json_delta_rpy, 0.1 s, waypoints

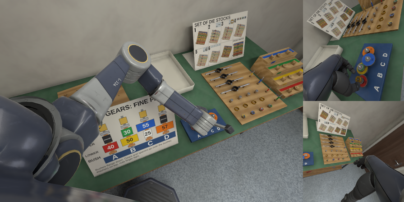R 432 -402 451, 0 0 -100, 100 0 0, 96, tips 15 -12 123, 21 106 124, 4 106 125, -13 107 122, -28 104 102. L 484 -49 81, 0 0 -100, -100 -6 0, 13, tips 15 -26 124, 15 -67 125, 7 -42 71, -10 -40 64, -21 -39 57. Base. Head 24 56. Camera 99 26 739, 52 23 -83, 40 -92 0

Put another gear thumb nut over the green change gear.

{"right": {"position": {"x": -0.2, "y": 0.8, "z": 0.3}, "rotation": {"roll": -0.1, "pitch": -0.1, "yaw": 0.0}}, "left": {"position": {"x": 38.1, "y": 17.6, "z": 46.8}, "thumb": {"thumb_x": 0.1, "thumb_y": 0.2, "thumb_z": 0.0}, "index": {"index_x": 0.0, "index_y": 1.2, "index_z": 0.0}, "middle": {"middle_x": 0.0, "middle_y": -0.6, "middle_z": 2.3}, "ring": {"ring_x": 0.0, "ring_y": -0.2, "ring_z": 1.6}, "little": {"little_x": 0.3, "little_y": 0.0, "little_z": 1.6}}, "base": {"forward": 0.1, "left": -0.3, "turn_left": 0.0}, "head": {"pan": -0.6, "tilt": -0.4}}
